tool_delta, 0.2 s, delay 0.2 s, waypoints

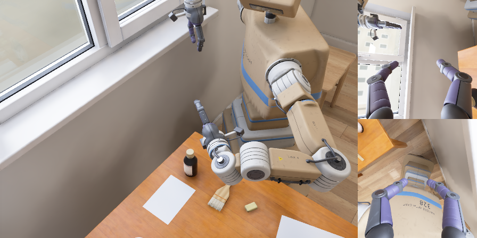R 28 651 975, 5 100 -2, -32 4 95, 41, tips 0 -29 146, 0 29 147. L 32 721 682, -24 17 96, 25 96 -11, 85, tips 0 51 146, 0 -50 147. Camera 937, -4 73 68, 100 5 0

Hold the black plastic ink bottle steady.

R506507503500501555501t500500500i500500500 L474541459516481435500t500500501i500499500
